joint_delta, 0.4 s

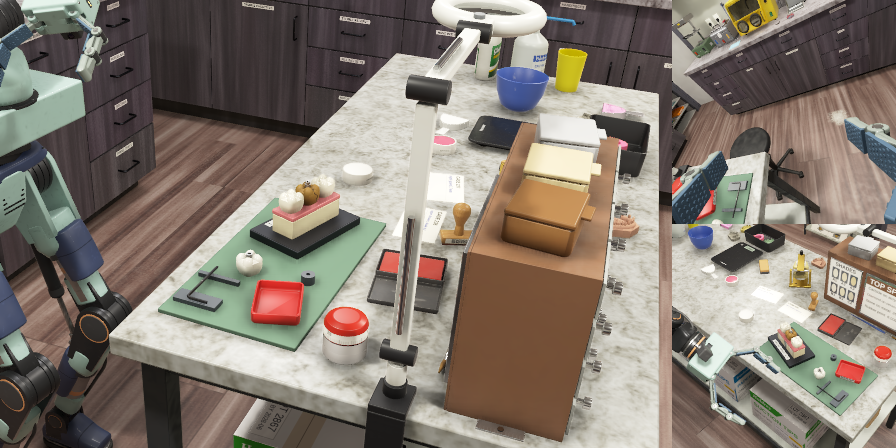R joints -19 -14 -19 143 -79 59 -47, 354 -234 286, 30 -80 -52, -95 -23 -20, 138. Torso joints 394. Base. Camera 1195 -1117 701, -33 81 -48, 92 40 5

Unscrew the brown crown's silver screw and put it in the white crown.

R500497501501501502500500 B533492500
